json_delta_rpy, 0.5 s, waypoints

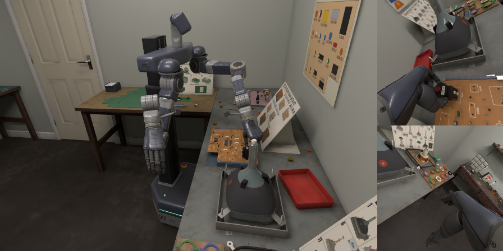R 202 -602 914, 0 0 -100, 50 -86 0, 96, tips 15 -12 123, 21 106 124, 4 106 125, -13 107 122, -28 104 102. L 502 -272 823, -2 -2 -100, -66 75 0, 21, tips 14 -22 124, 16 -71 125, 7 -45 63, -10 -43 56, -22 -42 51. Base. Camera 600 -1223 1443, -35 82 -46, 93 37 -6

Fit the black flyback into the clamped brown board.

{"right": {"position": {"x": -0.2, "y": 0.3, "z": 0.8}, "rotation": {"roll": -0.1, "pitch": 0.0, "yaw": 0.0}}, "left": {"position": {"x": -1.3, "y": -1.0, "z": 2.2}, "rotation": {"roll": 0.0, "pitch": 0.1, "yaw": -0.1}, "grip": 0.06, "thumb": {"thumb_x": 4.0, "thumb_y": -31.3, "thumb_z": -11.0}, "index": {"index_x": 3.9, "index_y": 31.2, "index_z": -11.8}, "middle": {"middle_x": 0.0, "middle_y": 0.0, "middle_z": -0.1}, "ring": {"ring_x": -0.3, "ring_y": 0.6, "ring_z": 0.2}, "little": {"little_x": 0.5, "little_y": 0.4, "little_z": 0.3}}, "base": {"forward": 0.1, "left": 0.0, "turn_left": 0.0}}
